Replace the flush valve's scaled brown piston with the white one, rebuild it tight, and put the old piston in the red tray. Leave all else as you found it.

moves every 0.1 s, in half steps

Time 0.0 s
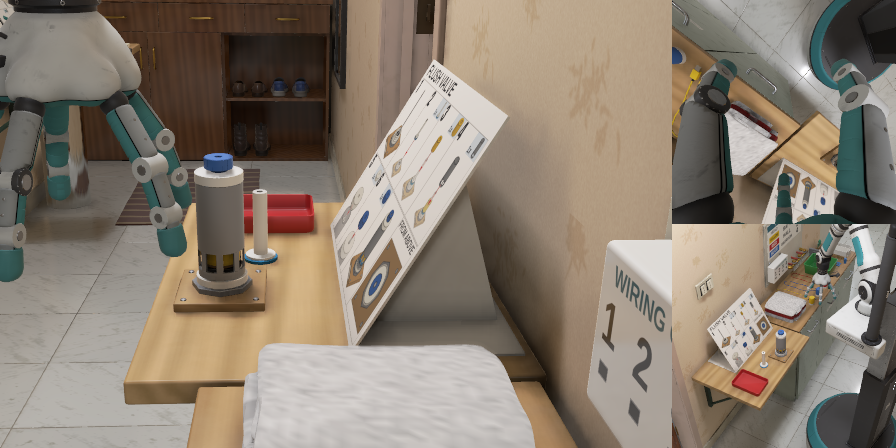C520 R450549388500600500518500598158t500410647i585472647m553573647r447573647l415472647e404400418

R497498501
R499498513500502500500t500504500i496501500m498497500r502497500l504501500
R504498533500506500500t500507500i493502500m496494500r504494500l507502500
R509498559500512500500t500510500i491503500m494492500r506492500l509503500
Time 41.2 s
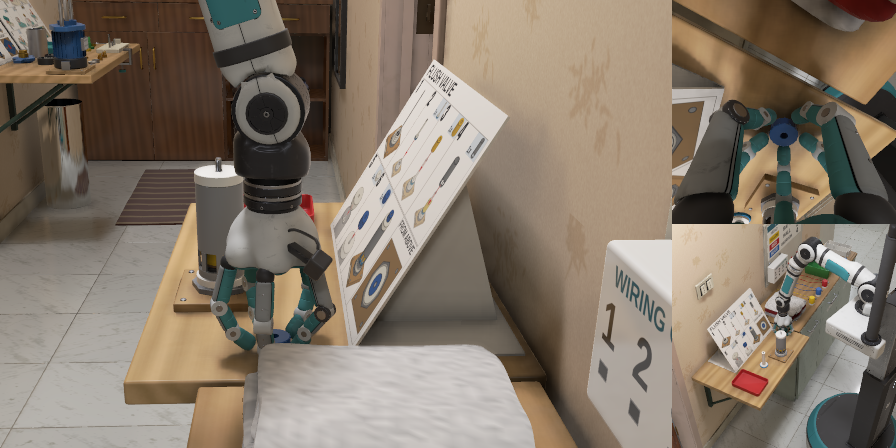C520 R483600442500600500409500541045t500469646i529491646m517525646r482524646l471491645e442445445

R498456499t500488501i512496501m508510501r493510501l488496501
R496428502t500489501i510497501m507509501r493509501l489496501
R494408506500498500500i507498500
R492398514500496500500r497504500l496499500
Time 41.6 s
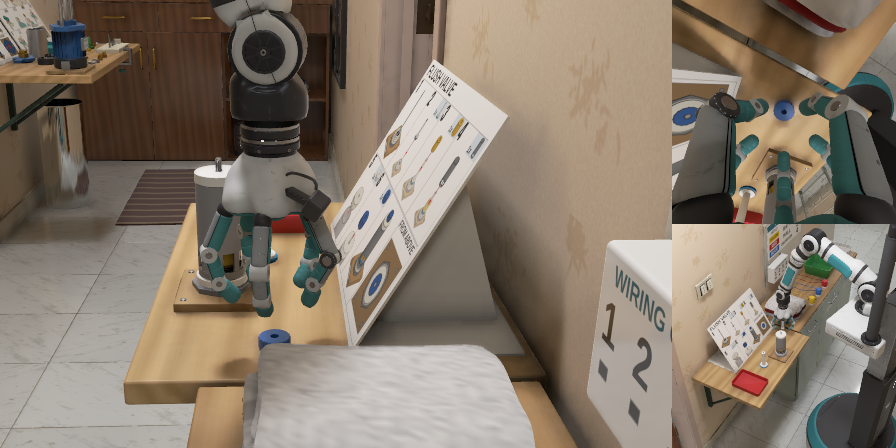C520 R482584443500600500409501541069t500457647i540487647m525534647r475534647l459486646e437432446

R488396521
R482398531502498501500
R475404541
R470414554501498503500
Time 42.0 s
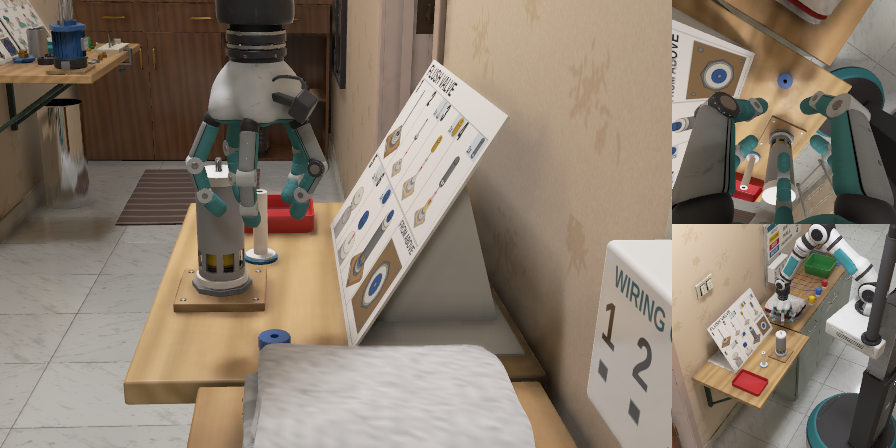C520 R478562451501600500408501540071t500456647i541487647m525535647r474535647l459487646e427414450

R465426566499498502500
R459442576500498500500
R455456583502496501500
R454478584
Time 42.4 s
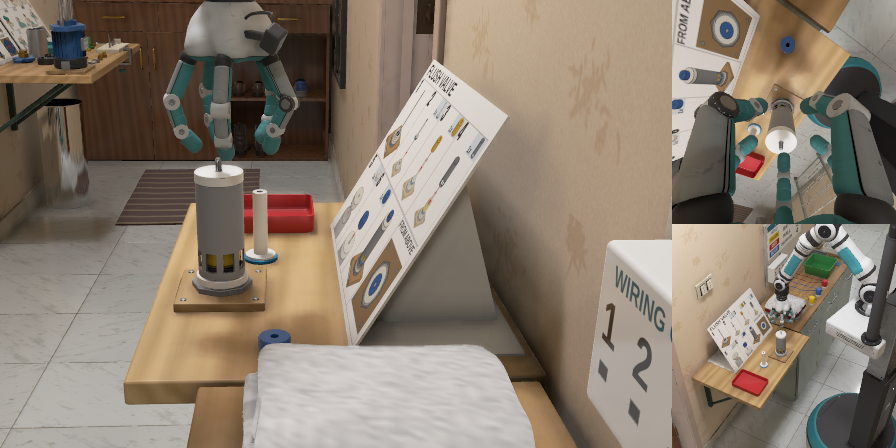C520 R469551469500600500407500537071t500456647i541487647m525535647r474535647l459487646e416403459

R457500579
R469526556500498500500
R484548527
R493570508502498501500
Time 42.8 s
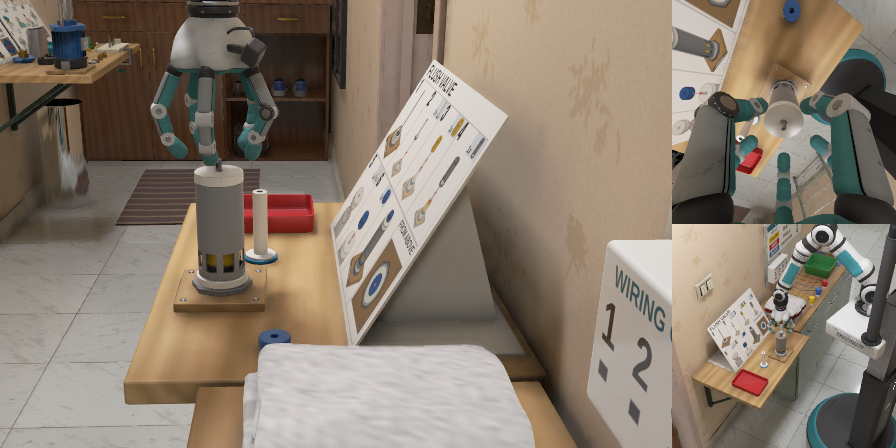C520 R464559479500600499407500536071t500456647i541487647m526535647r474535647l459487646e416405466

R497578501502498501500
R497566498
R497542498501498498500
R497518498
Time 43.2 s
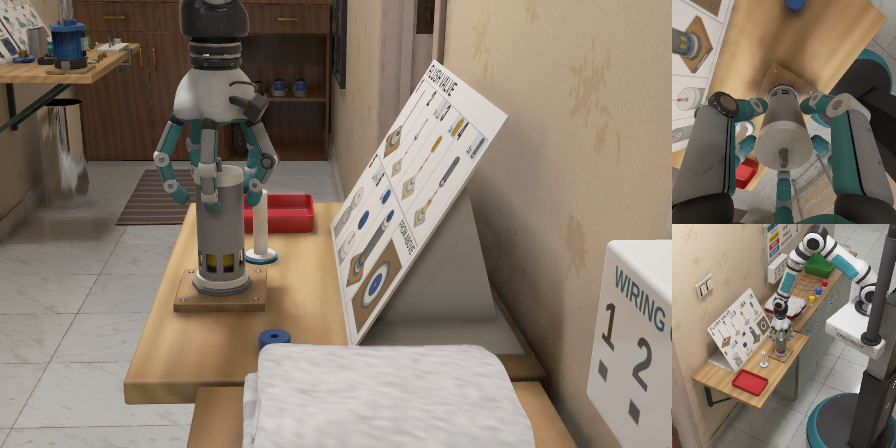C520 R464572479500600500406500535071t500456647i541487647m526535647r474535647l459487646e425415469

R497504498
hold
hold
R498498499500502500500t500504500i497501500m498497500r503497500l503501500
R500500500500504500500t500508500i493502500m496494500r505494500l506502500
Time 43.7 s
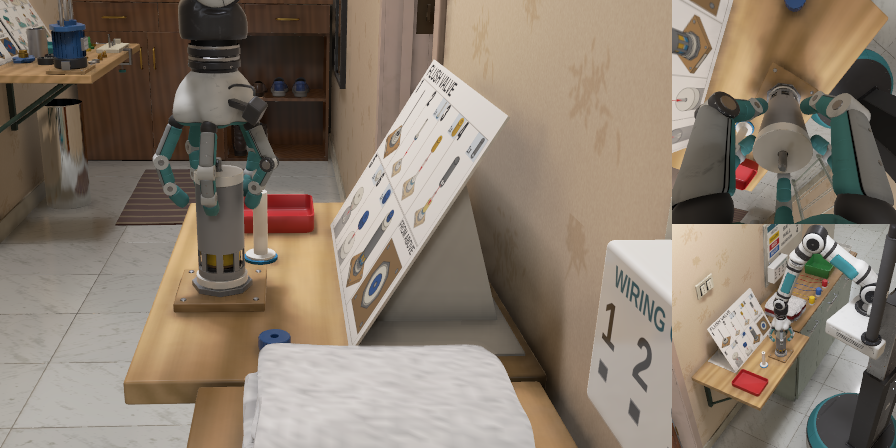C520 R463572479500600500406500535071t500456647i541487647m525535647r474535647l459487646e425415469

R498500499500500500500t500506500i490503500m494492500r506492500l509503500
R498498499500496500500t500506500i495501500m497496500r503495500l504501500
R498496499500496500500t500505500i495501500m497496500r503496500l504501500
R498494499500496500500t500503499i496501499m497497499r503496498l504501499
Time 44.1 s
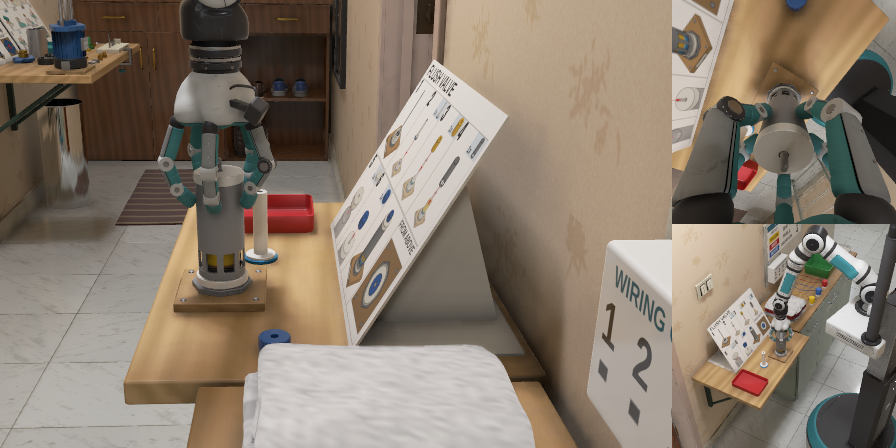C520 R464572480500600500406500534055t500464647i534489647m521529647r479529647l465489646e425415469

R497478498t500509496i487504495m492489495r508488494l512504495
R497456498t500514494i480507491m488483491r513482491l519506492
R499428497i481506492m489484492r512484492
R499406497t500514494i480507491m488484491r512483491l519506492
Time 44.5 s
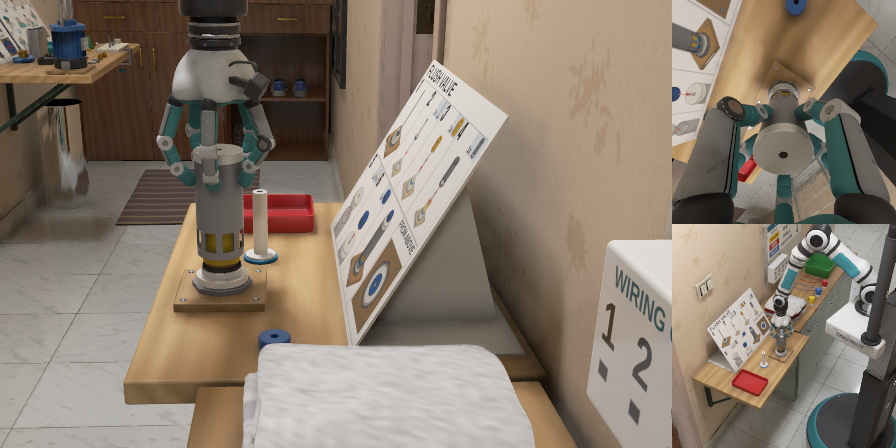C520 R464563479500600500406500533051t500465646i532490646m520527646r480527646l467489646e420409468

R498394499t500515494m488484491
R498392499r512482491l520506492
R498396499i480507491m488483491r513482491
R499404497r513482490l520506491
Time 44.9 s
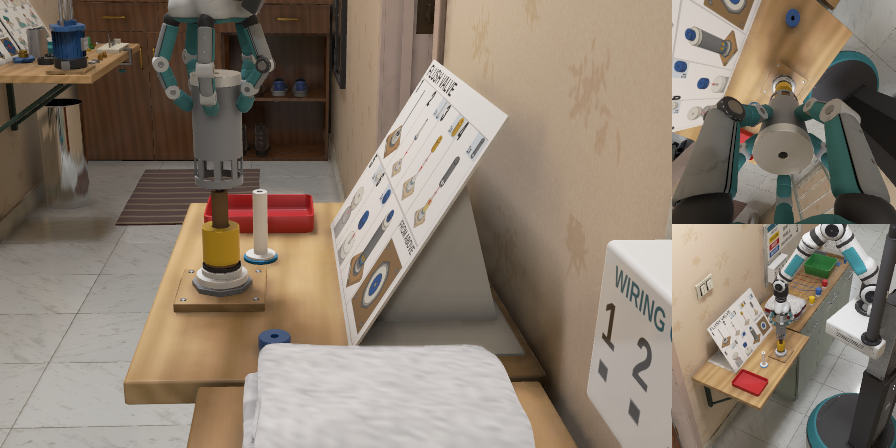C520 R464540479500600500406500533051t500466646i532490646m519527646r480527646l467490646e405395464

R503424495
R512448491
R538478476500502500500
R560504462
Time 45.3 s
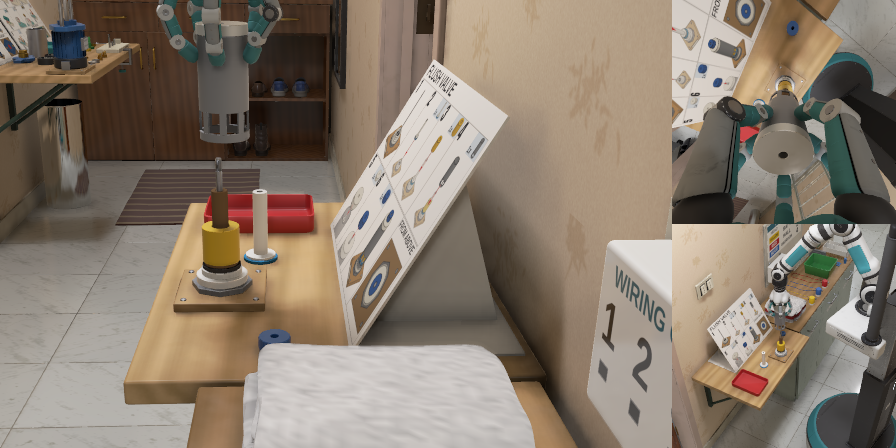C520 R468529477500600500406500534051t500466646i532490646m519527646r480527646l467490646e400391461

R569536455
R568560457
R555578463
R541588471
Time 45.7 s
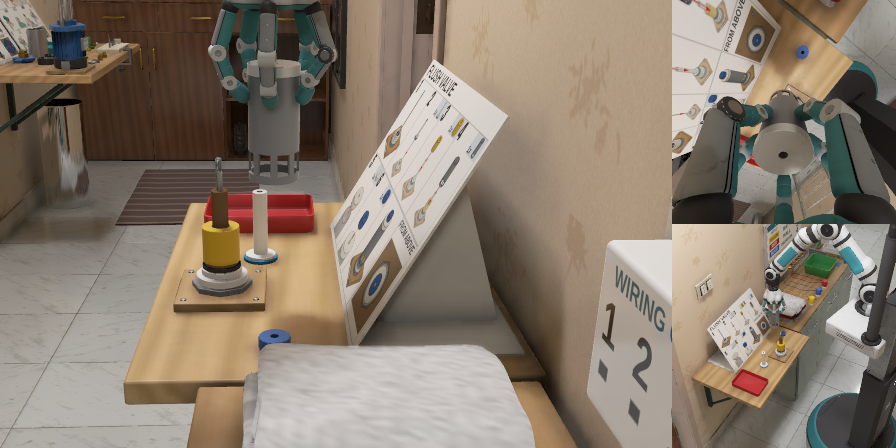C520 R482541468499600500406499534051t500466646i532490646m519527646r480527646l467490646e415402459

R529596478
R521600485
R514602488
R510600492
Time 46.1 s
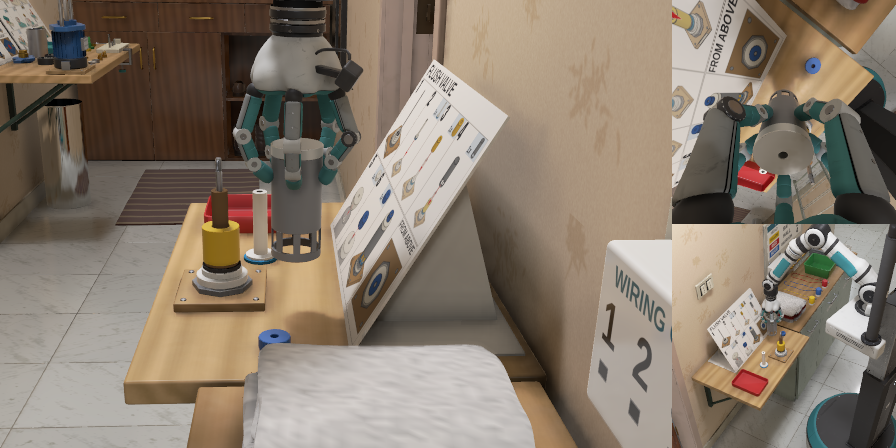C520 R488563465499600500406499534051t500466646i532490646m519527646r480527646l467490646e429417458

R503586495501502498500
R499566497
R498542499
R498524499
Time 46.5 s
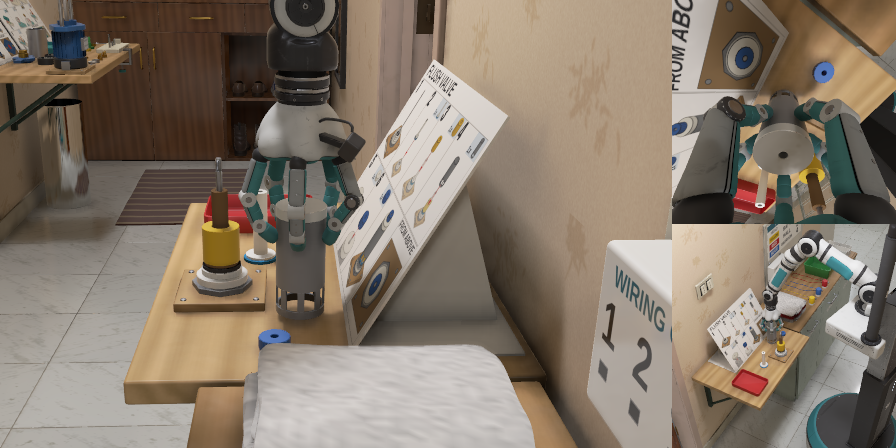C520 R489578464499600500406499535051t500466646i532490646m519527646r480527646l467490646e436429458

R498510499
hold
hold
R497500498500502500500t500512496i484505494m490487494r510486494l516504494
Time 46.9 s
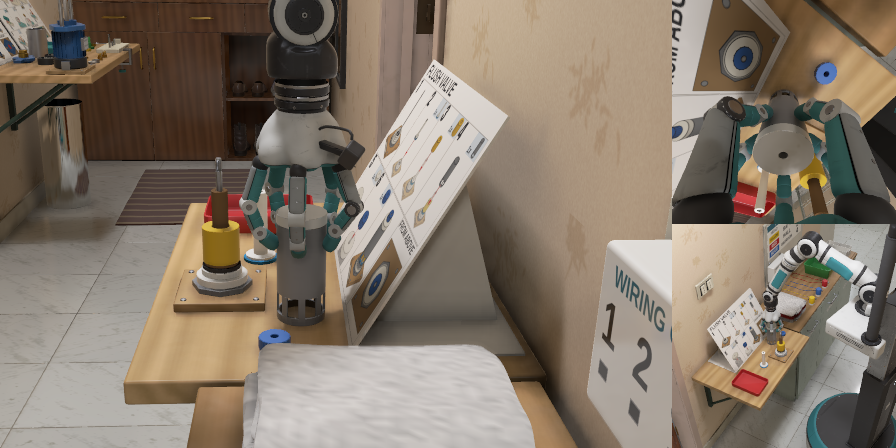C520 R489580464500600500406500535051t500466646i532490646m519527646r480527646l467490646e436430458

R498498499500504500500t500504498i494502498m497495498r503495498l505502498
R498498499500506500500t500499500i501500500m501500500r500501500l499500500
hold
R496498500500504500500t500499500m500501500r500500499
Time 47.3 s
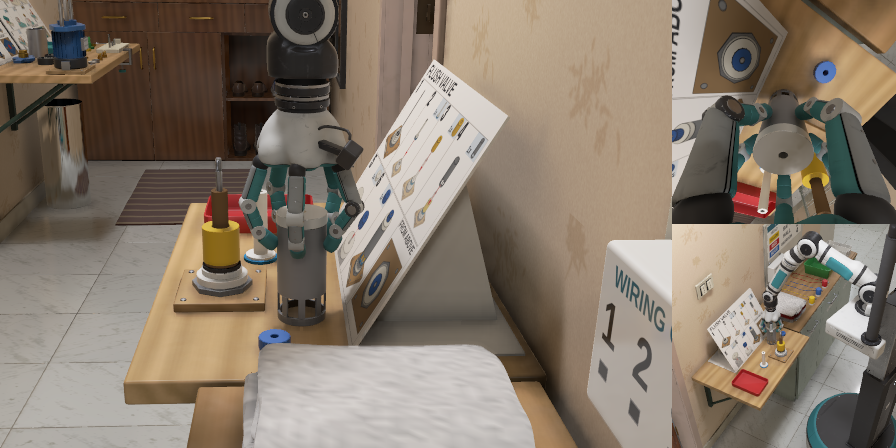C520 R489580464500600500407500538055t500464646i533489646m521528646r479529646l465489646e436430458

R497498498500506500500i501500500m500501500r500500499l500499500
R497498498501506498500t500497500i503499500m501502500r498502500l498499500
R498494499501504498500t500494500i506498500m504505500r496505500l494498500
R498480499500502500500t500495500l494498500
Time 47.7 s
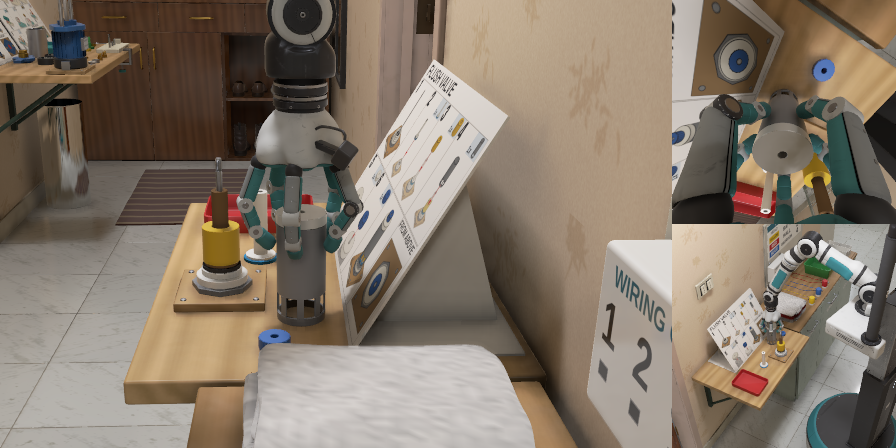C520 R489580464500600500409500541058t500462646i535489646m521529646r478530646l464488646e436429458

R498460499l496499500
R498432499500498500500l499500500
R492412502500496500500
R476408513500496500500
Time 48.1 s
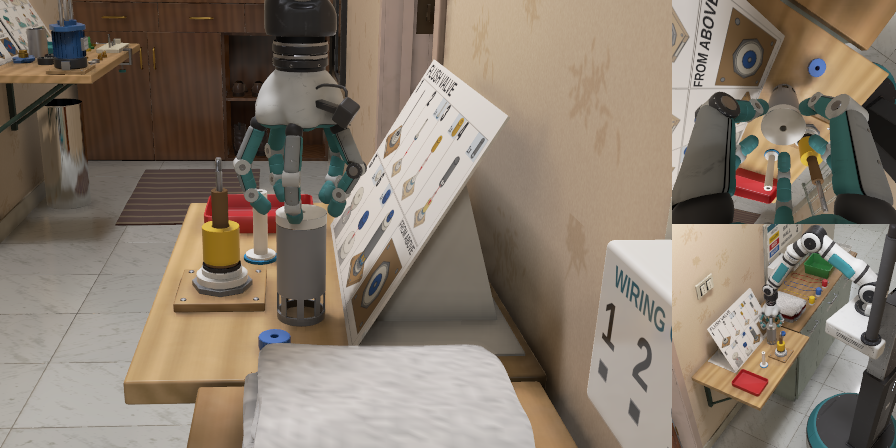C520 R489566464500600500409500540068t500458646i540487646m525533646r475534646l459487646e430420458

R455416524500496500500
R436436536500496500500
R422458544501496503500
R419480545501496503500
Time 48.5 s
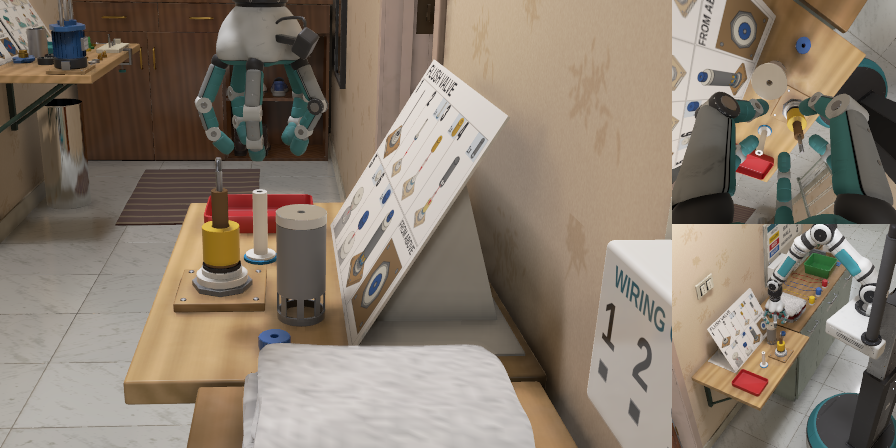C520 R478553471501600500407501538068t500458646i540487646m525534646r475534646l460487646e418406462

R426496542500496500500
R447508531500496500500
R468514518
R485510505
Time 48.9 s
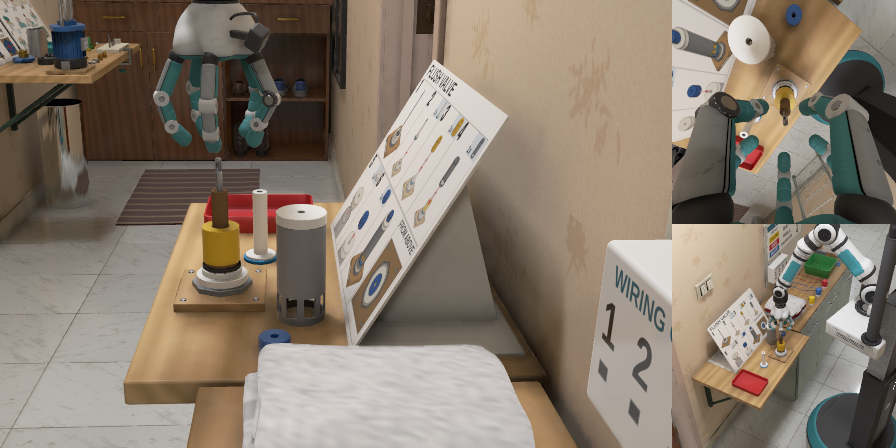C520 R464553479500600499406501535068t500458646i540487646m525534646r475534646l460487646e414403466

hold
hold
R498498499
R498502499t500501500i499500500m499499500
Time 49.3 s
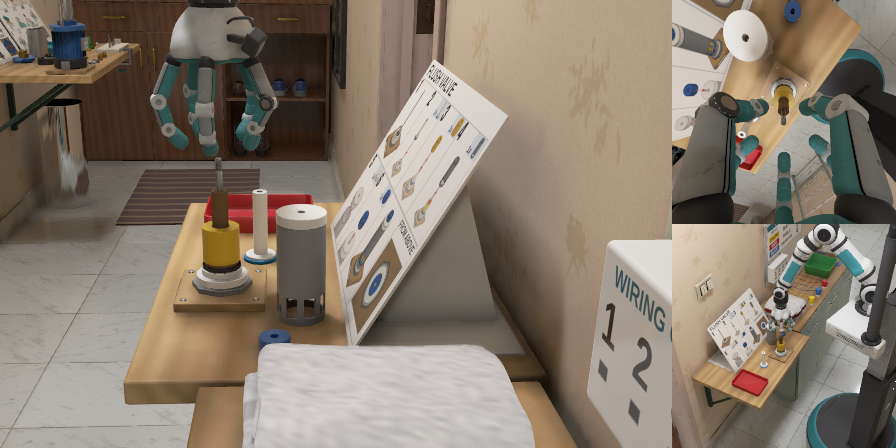C520 R464554479500600500406500535068t500458646i540487646m525534646r475534646l460487646e414403466

R498518499t500505500i495502500m497496500r502497500l504501500
R498536499t500508500i492503500m495494500r504494500l507502500
R498552499t500510500i490503500m494492500r506491500l510503500
R498560499t500511500i489503500m493491500r506491500l510503500
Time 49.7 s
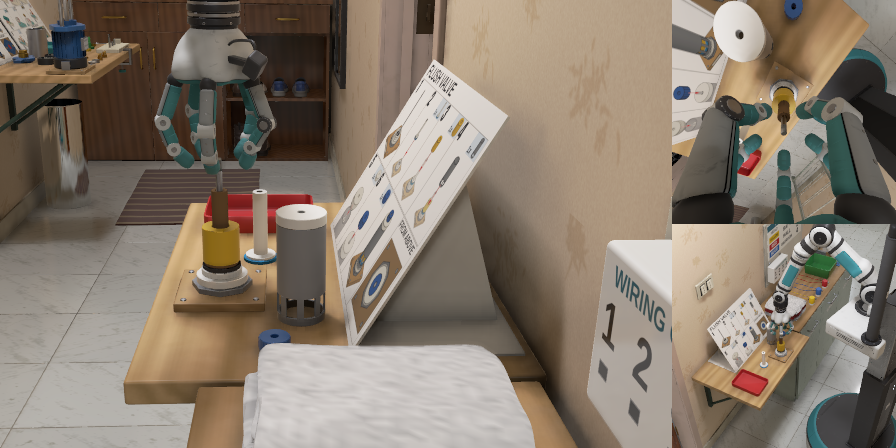C520 R464562480500600500406500535054t500465646i533489647m520528646r479529646l465489646e419408467

R497560498t500511500i489503500m493491500r506491500l510503500
R497556498t500511500i489504500m493490500r507491500l510503500
R498542499t500511500i489504500m493490500r507491500l511503500
R497528498t500510500i490503500m494491500r507491500l511503500
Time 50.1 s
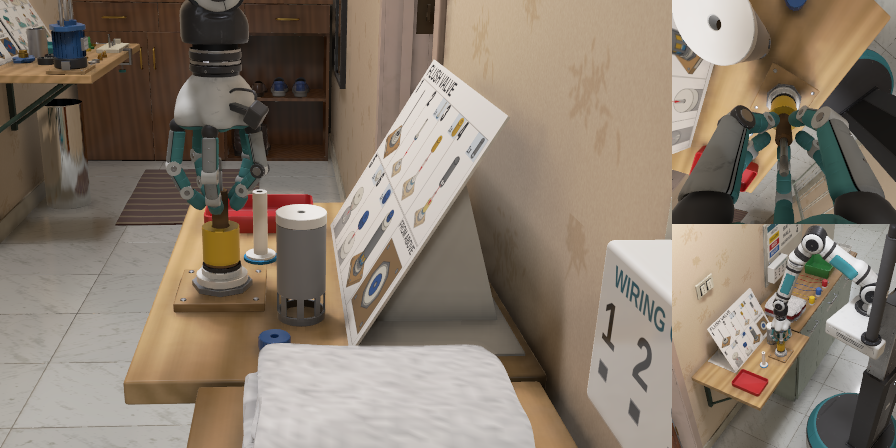C520 R464574480500600500406500535027t500479647i520493647m512517647r486519647l477493646e426417469

R498514499t500505500i495502500m497496500r503496500l509503500
R498502499500504500500t500503500i496501500m498497500r503496500l505502500
R498498499500506500500t500503498i495502497m497496497r502497498l503501498
R497494498t500508495i488504493m492489493r507491494l509503494
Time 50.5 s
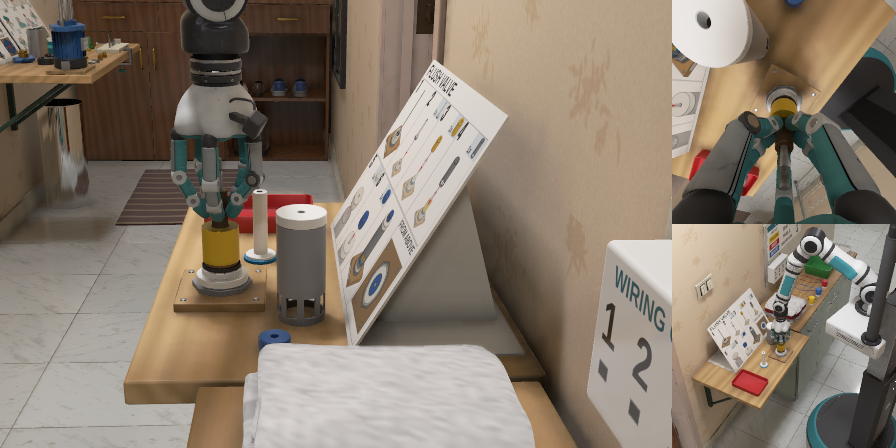C520 R464576480500600500407500537017t500484647i515495647m510513647r490514647l484495647e427418470

R497478498500502500500t500509495i487504492m492489492r507490493l510503493
R498458499t500508496i490503494m493490493r506492494
R498430499t500509496i489503494m492490493r507491494l510504494
R497408498t500509495i488504493m492489493r507490494
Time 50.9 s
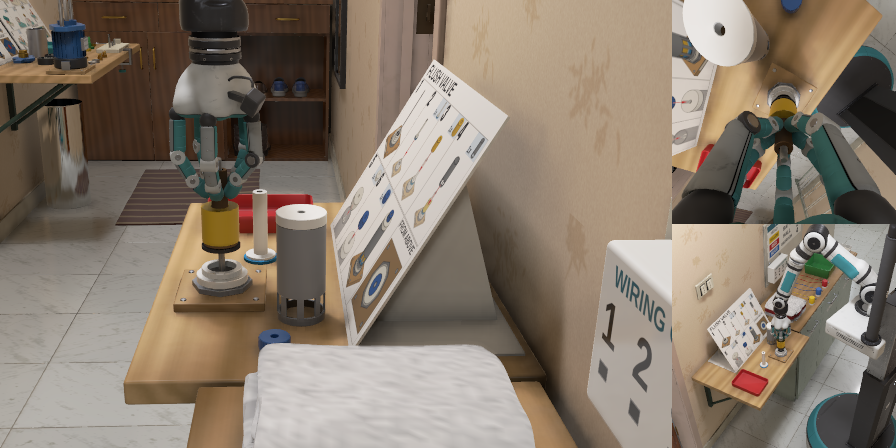C520 R464570479500600500408500538015t500485646i514496646m509512646r490513646l485495645e422412468

R498396499t500511494i486504491m491487491r509489492l513505492
R498394499500498500500t500512493i484505490m490486490r510487491l514505491
R498398499t500513493i483505490m489485489r511486490l516505491
R498406496
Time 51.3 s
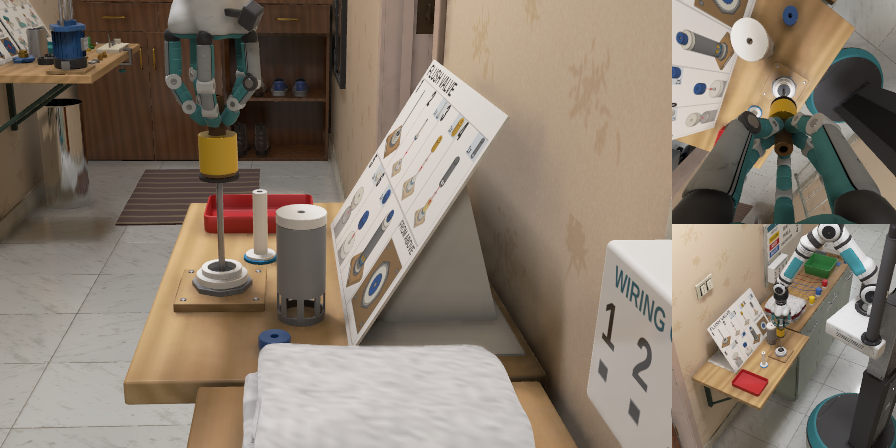C520 R464545480500600500407501537014t500485646i514496646m509512646r491513646l485495645e408397464

R496424484
R491446464i483504490r510486490l515506491
R482478436502498501500
R479510415t500512493i484504490r509486490l514505491
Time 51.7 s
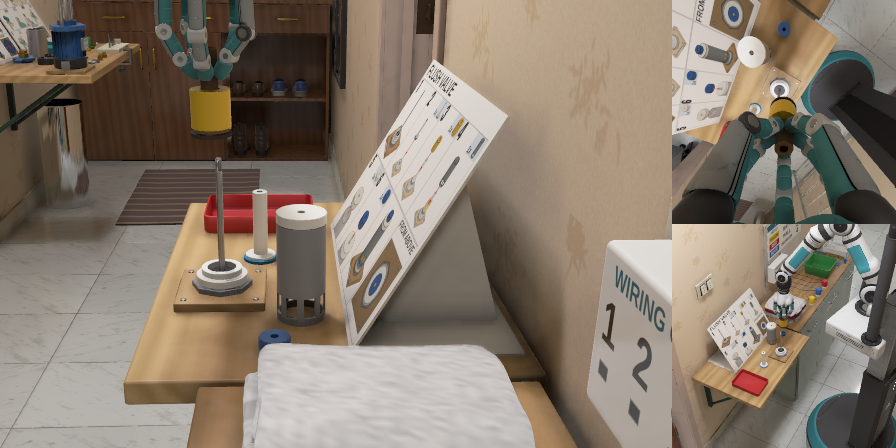C520 R462533472500600500407500537014t500486646i514496646m509512646r491513646l485495645e399391459

R478540412
R479564422t500510494i486503492m491487491r508488492l512505493
R483580439t500511493i484503491m490486490r509487491l513505492
R486590454498498499500t500512493
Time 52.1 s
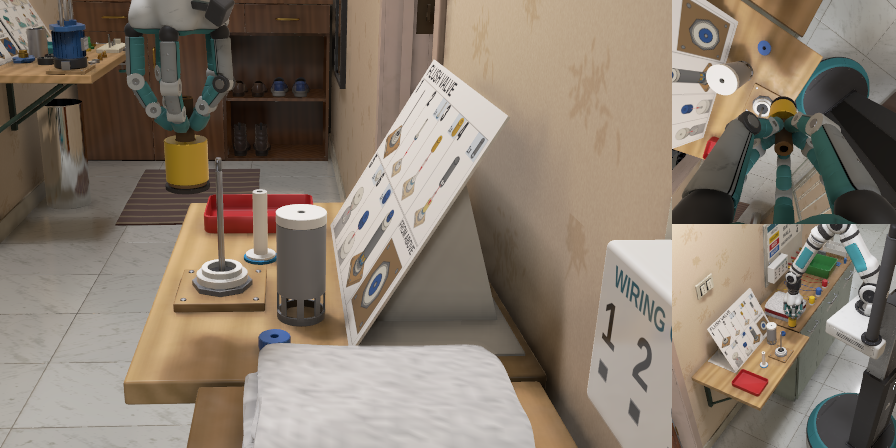C520 R458546455500600501407499537014t500485646i514496646m509512646r490513646l485495645e407395452

R490596466i484504490l514505491
R491600476t500513493i483504490m489484489r510486490l515506491
R493600484i483504489
R497598493
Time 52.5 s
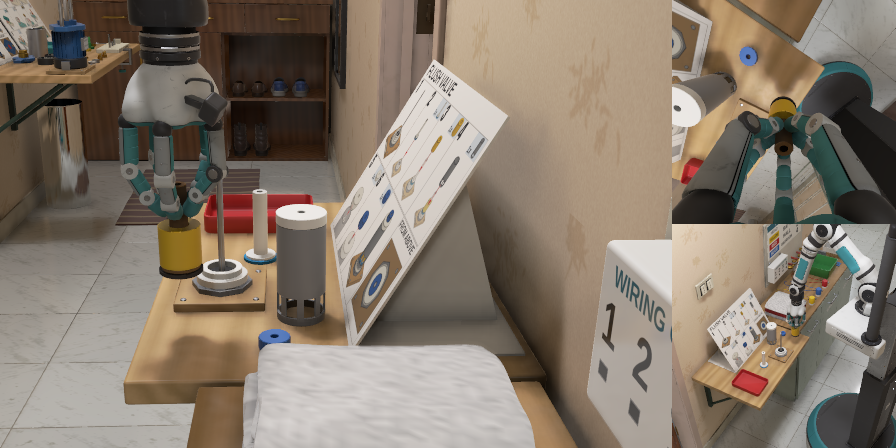C520 R457566450500600500407499536014t500485646i514495646m509512646r490513646l485495645e423410450

R497586498
R497568498500498500500
R497544498
R498526499i484504490m489486489l514505491
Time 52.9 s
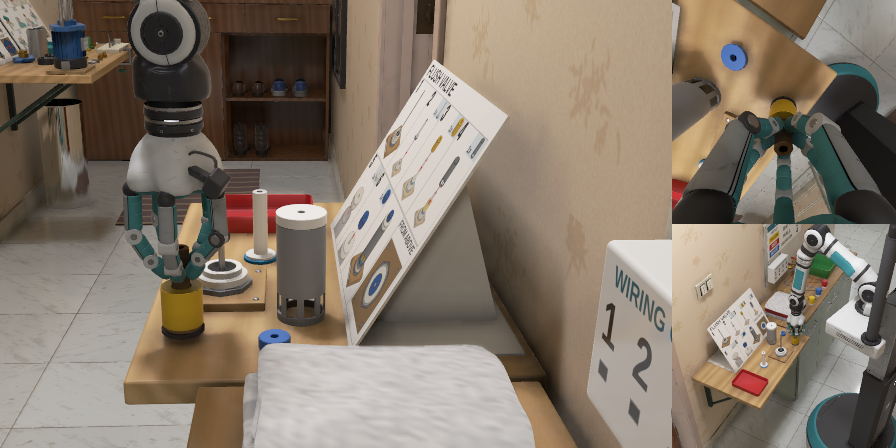C520 R457583450499600500406499535014t500485646i513495646m509512646r490513646l485495646e432422450

R498510499
Rt500509495i490502494m493490493r506491494l509503495
Rt500510495i488503494m492489492r507489493l511504494
Ri489502494m492489493l510504494
R498500499t500508496i490502495m494491494r506491495l509503495
R498500499500502500500t500503498i497501498m498497498r502497498l503501498
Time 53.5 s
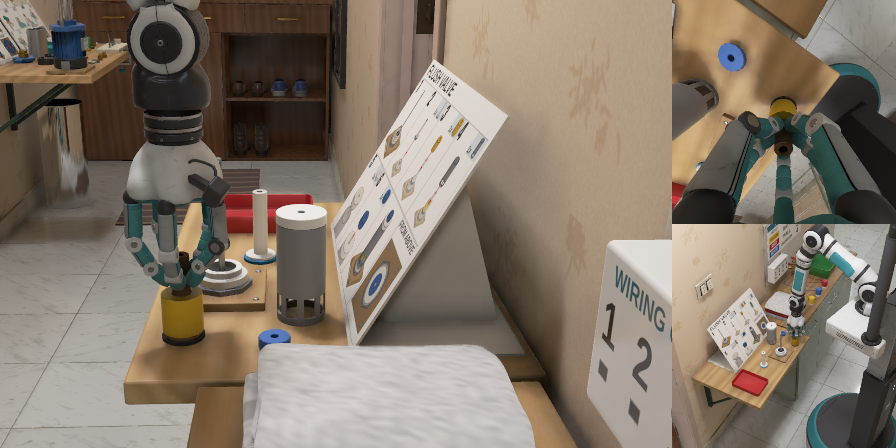C520 R456586450499600500406499535015t500485646i514495646m509512646r490513646l485495646e433424450

R498500499500504500500t500499500i500500499m500501500r500501500l499500500
R498500499501506498500i501500500
R498498499501506498500t500499500m500501500r500501500l499500500
R499498497500504500500t500499500i501500500m500501500r499501500
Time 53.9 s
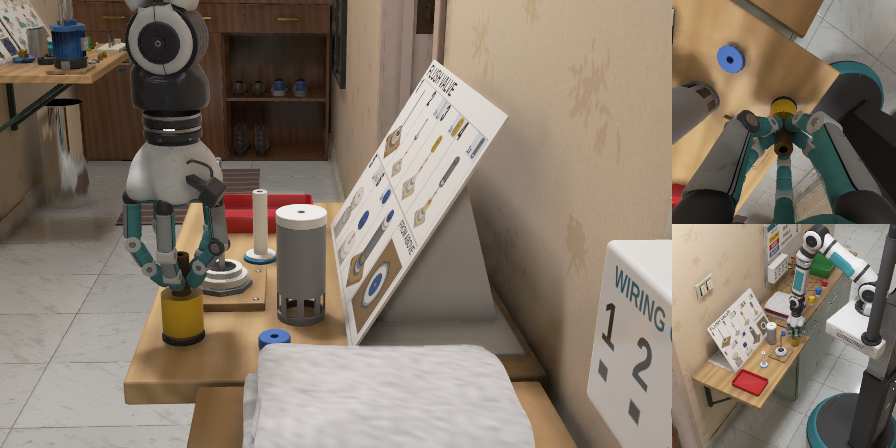C520 R457586450500600500408500538018t500483646i515495646m510514647r489515646l483495646e433424449

R498498499500504500500t500497500i503499500m502502500r498502500l497499500
R497498501500498500500t500493500i508497500m505506500r495506500l493497500
R497498501500490500500t500490500i510497500m506508500r494508500l490496500
R497500501t500489500i512496501m507510500r493510501l488496501
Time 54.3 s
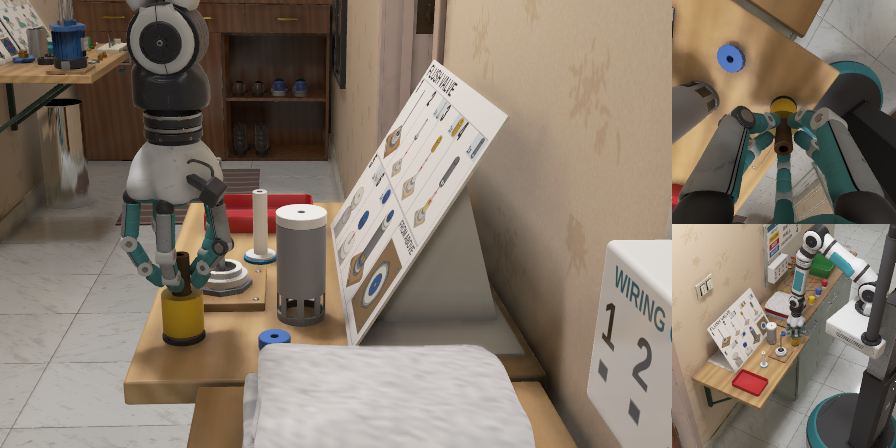C520 R456586450500600500407500538027t500479646i519494646m512517647r487518646l479493646e433424450

R498504499500496500500t500488500i512496501m507510500r493510501l488496501
R498508499t500490500i511497500m506509500r494508500l490497500
R498510499i507498500r497505500l494498500
R498516499r499502500
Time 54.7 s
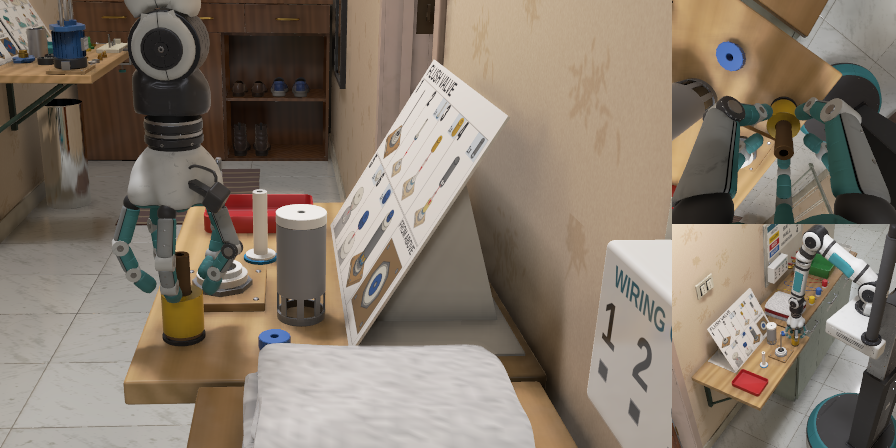C520 R457587450500600500406500535056t500464646i534489646m520529646r479529647l465488646e434425450

R497522498m501501500l499500500
R497524498
R497522498
R498512499
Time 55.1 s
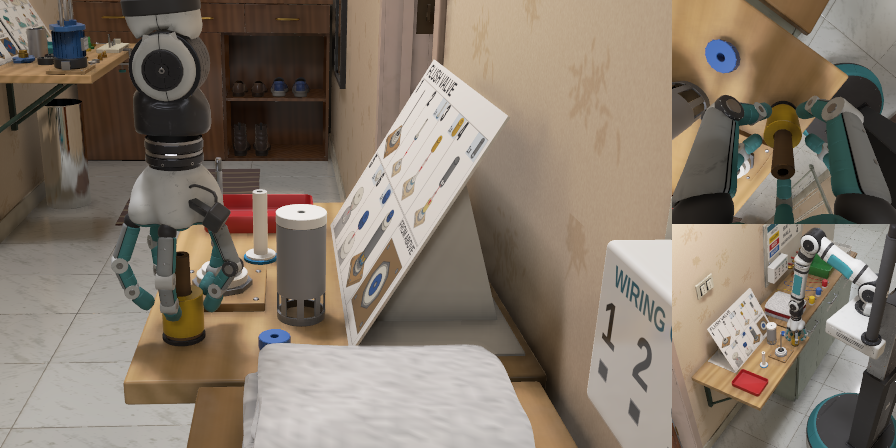C520 R456593450499600500406499535057t500463646i535489647m521530647r478530647l465488646e436430450

hold
hold
R498498499500502500500t500501500i498500500m499499500r501498500l501500500
R500500500500504500500t500505500i495501500m497496500r503495500l504501500
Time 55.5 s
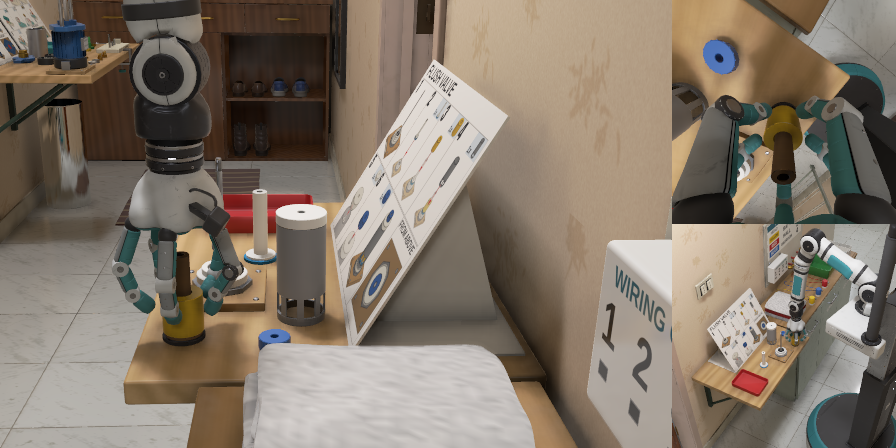C520 R456593450499600500407500536056t500464646i534489647m521529647r479529647l465488646e437431450

Rt500508500i492503500m495493500l507503500
R497500501501496498500t500505500i495502500m497496500r503496500l509503500
R497498501501494498500t500505500i495502500m497496500r503496500l504501500
R497494498500496500500t500504500i496501500m498497500r503496500l504501500
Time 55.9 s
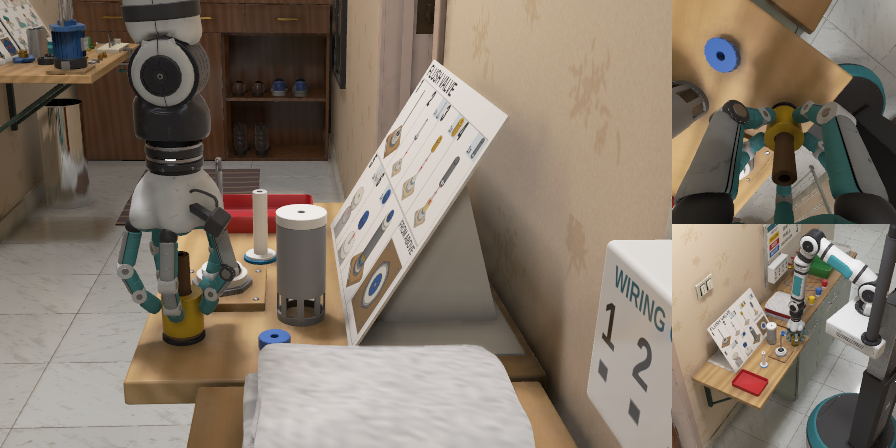C520 R456593450500600500406500534044t500471647i528491647m517524647r482524647l472491646e437431450

R497478498t500505498i492502497m495493497r505494497l506502497
R498458499t500510495i484505492m491487492r510487492l515505493
R500432500t500513493i481506489m488484489r512484489l518506490
R498412499i482506491m489485491r511485491l516506492
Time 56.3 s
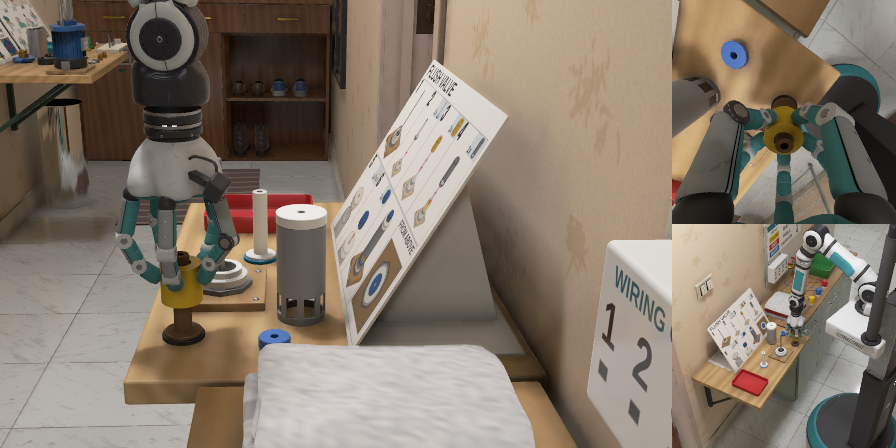C520 R457582450500600500406500534040t500472646i526492646m516522645r483523646l474491645e433423450

R498400499t500514494i481506490m489484491r512484491l518507491
R497396501t500514493i480506489m488484490r512483490l519507490
R499400513
R499406532
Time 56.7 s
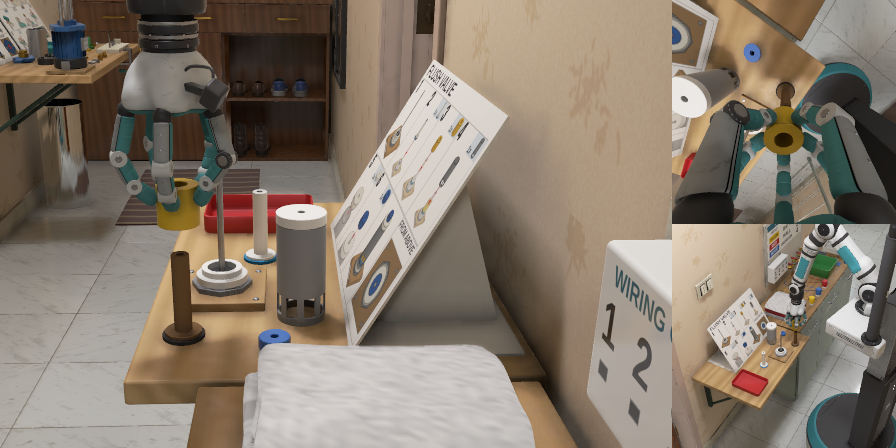C520 R456560453500600500406500534039t500472646i526492646m516522645r483523646l474491645e419405451

R501422557m488483490
R503440576
R508458591
R514472597500502500500
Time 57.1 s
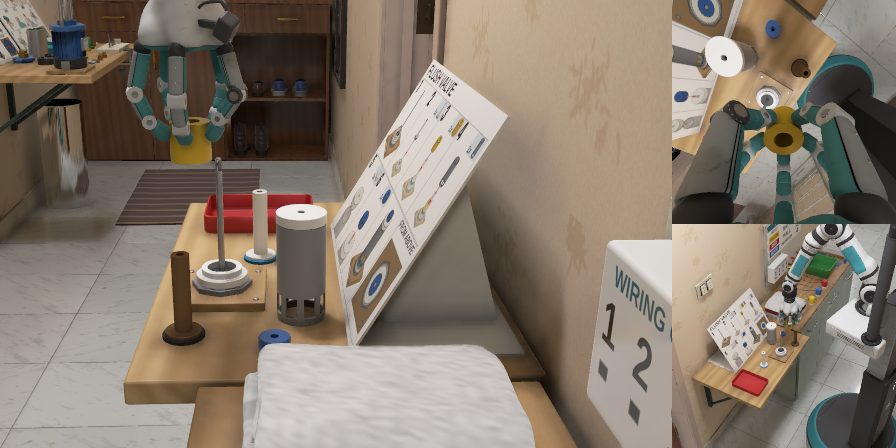C520 R458549470500600500406500534039t500472646i526492646m516522645r483523646l474491645e409397459

R519486597
R524496596
R530508595
R533518592
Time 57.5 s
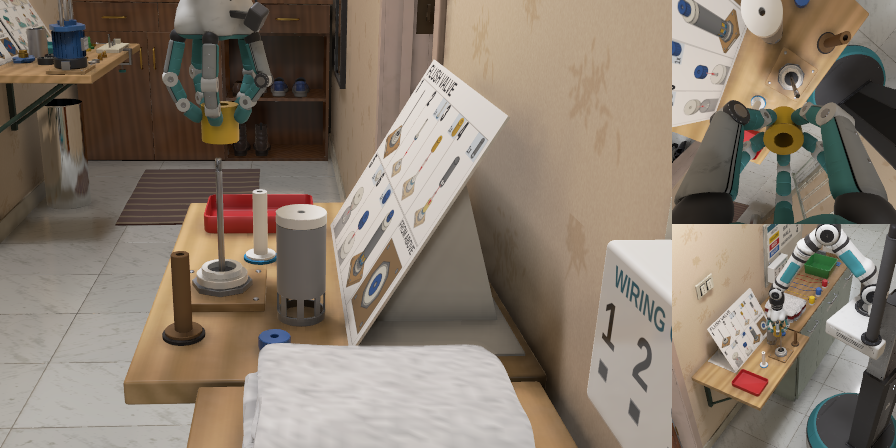C520 R464549492500600499406500534039t500472646i526492646m516522645r483523646l474491645e410401470

R536532587
R535544577
R531558561
R524564542
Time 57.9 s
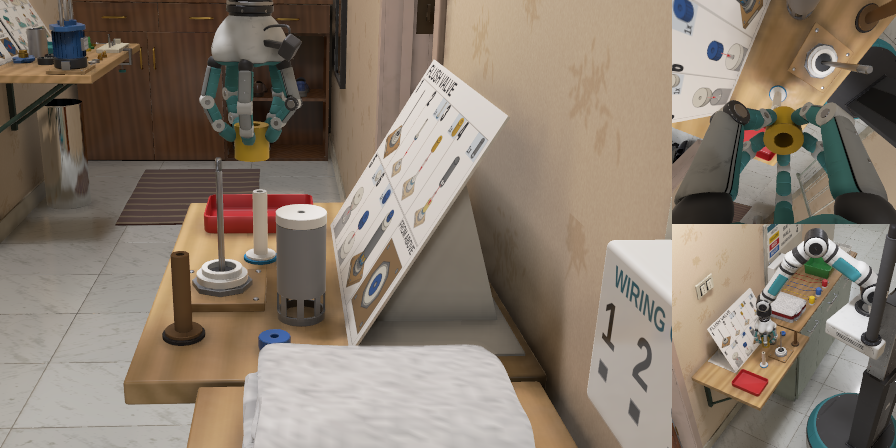C520 R472560508500600499406500534039t500472646i526492646m516522645r483523646l474491645e418412481

R512556523i480505490m489483490r513483490
R502538508
R500518500
hold
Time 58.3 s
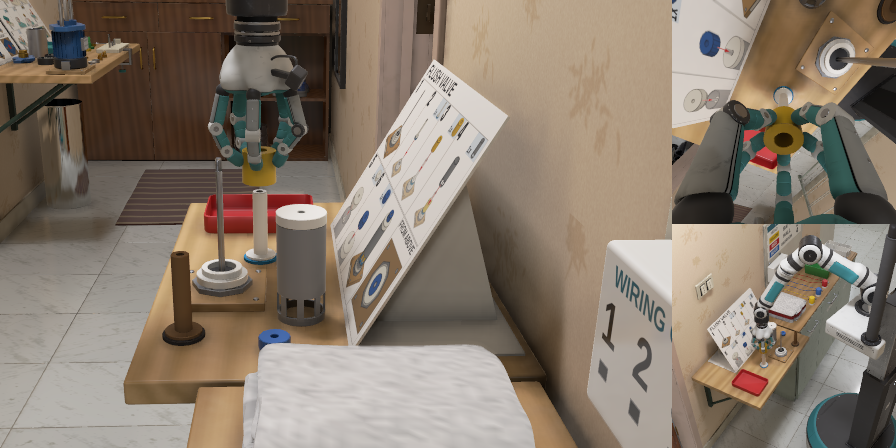C520 R473568510500600500406500534039t500472646i526492646m516522645r483523646l474491645e423420484

hold
hold
R498504499
R498512499
R498514499500502500500
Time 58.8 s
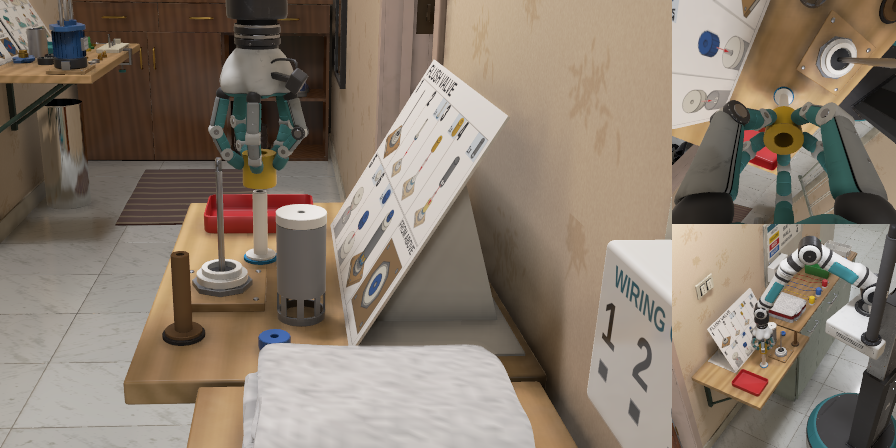C520 R473569510500600500406500534039t500472646i526492646m516522645r483523646l474491645e423421484

R498510499
R498506499
R497506498
R497508498
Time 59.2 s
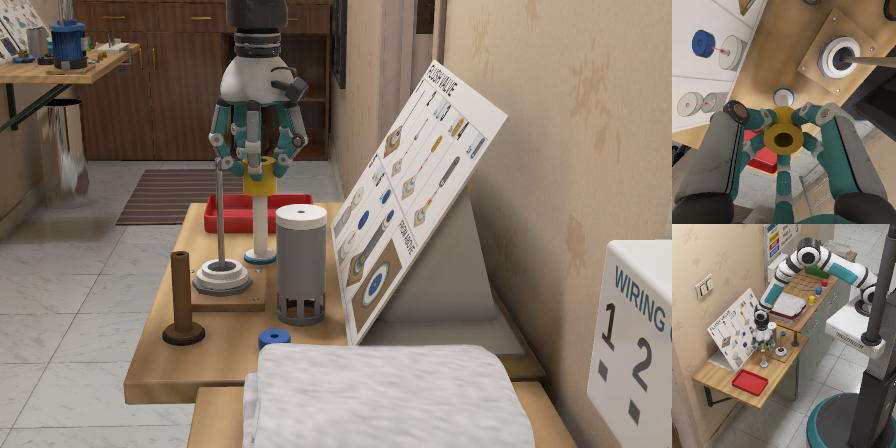C520 R473572510500600500406500535039t500472646i526492646m516522645r483523646l474491645e424423485

R498508499
hold
hold
hold
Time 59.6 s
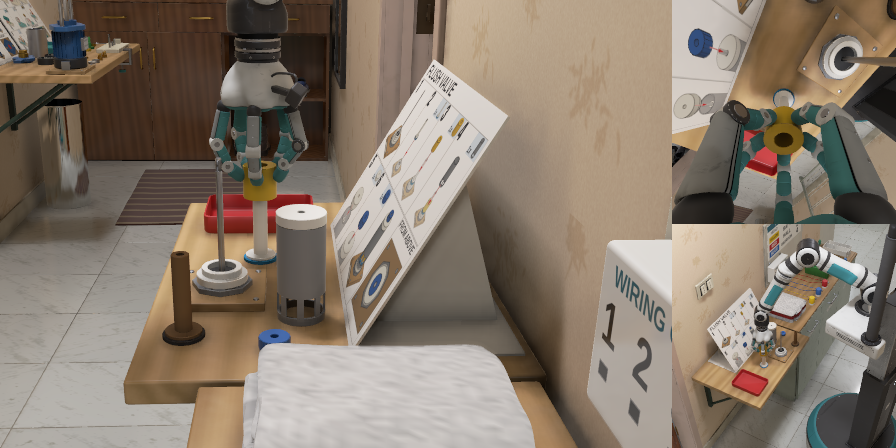C520 R473573510500600500406500535039t500472646i526492646m516522645r483523646l474491645e425424485

R497514498
R497536498
R498558499i479504489m488484490l519508490
R498570499
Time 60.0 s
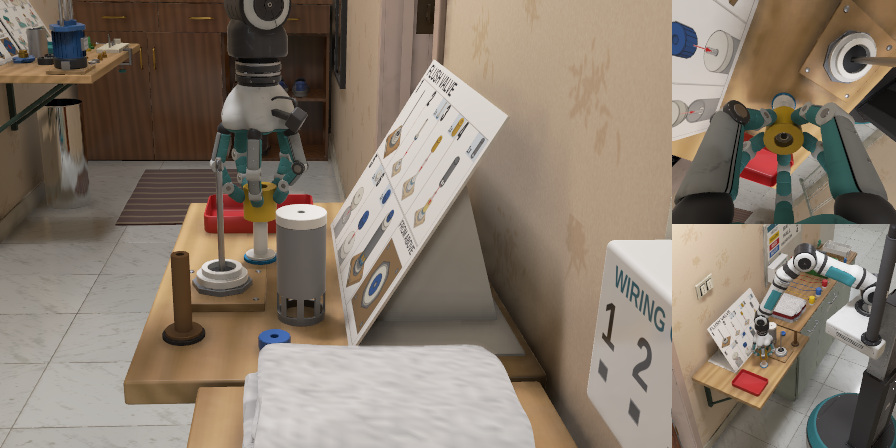C520 R473583510500600499406500535039t500472646i526491646m516522645r483523646l474491645e427430487

R497566498
R498552499
R498536499
R497522498
